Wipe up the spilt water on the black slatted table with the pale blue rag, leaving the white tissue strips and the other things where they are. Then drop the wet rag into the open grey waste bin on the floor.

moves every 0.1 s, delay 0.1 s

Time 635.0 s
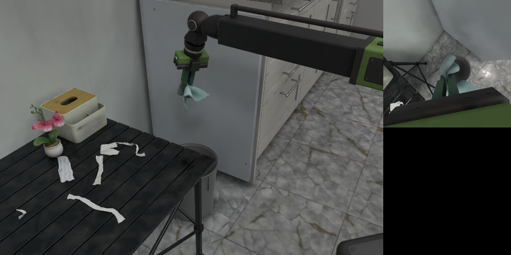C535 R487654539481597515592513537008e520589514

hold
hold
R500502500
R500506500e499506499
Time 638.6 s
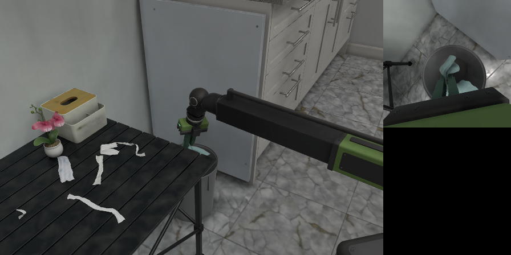C535 R487722539481597515592512537008e520657513

hold
R500500500500500500540
R500500500500500500540
R500500501500500500540
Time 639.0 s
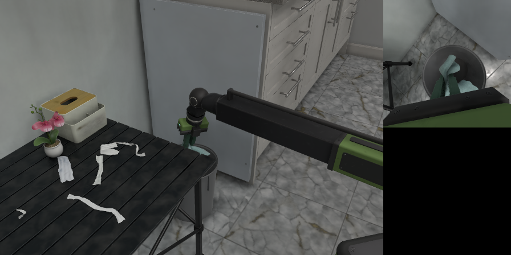C535 R487722539481597515592512537019e520657513

R500500501500500500540
R500500500500500500540
R500500500500500500539
hold
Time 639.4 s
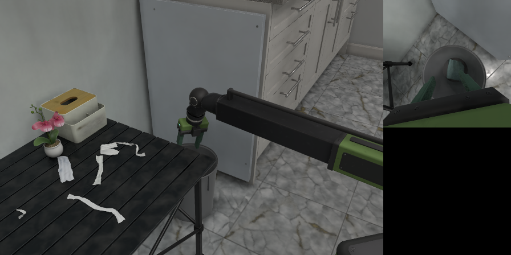C535 R487722539481597515592512537076e520657514

hold
hold
hold
hold
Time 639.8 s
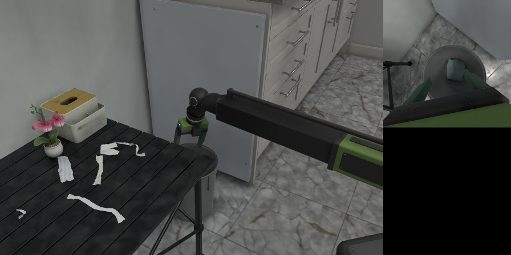C535 R487722539481597515592512537094e520657514

hold
hold
R500495500e500495499
R500488500e500488499
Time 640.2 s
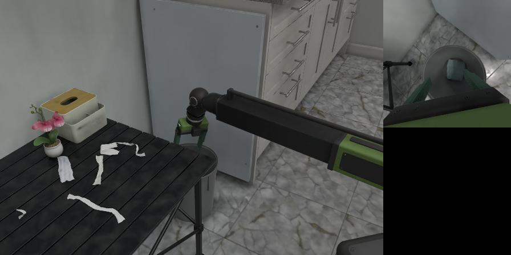C535 R487722539481597515592512537094e520657514

R500478500e500480499
R500471500e502475498
R500466500e503473497
R500466500e502473498
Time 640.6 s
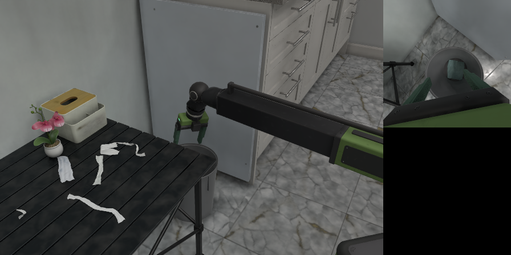C535 R487715539481597516592513537094e520651513

R500467500e501473498
R500468500e500473499
R500467500e500473499
R500467500e500473499
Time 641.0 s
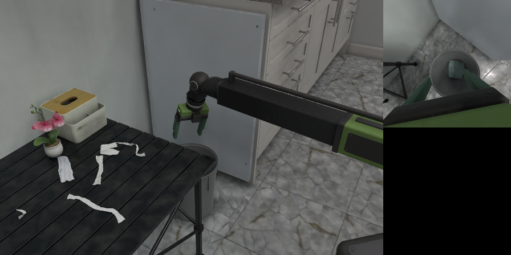C535 R487704539480597516592513537094e520641513

R500468500e500473500
R500473500e497473502
R500481500e497480502
hold
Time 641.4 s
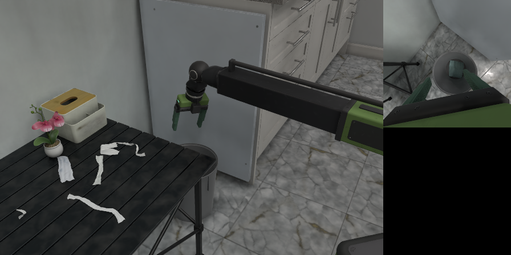C535 R487695539481597515592513537094e520631513

hold
R500500500
hold
hold
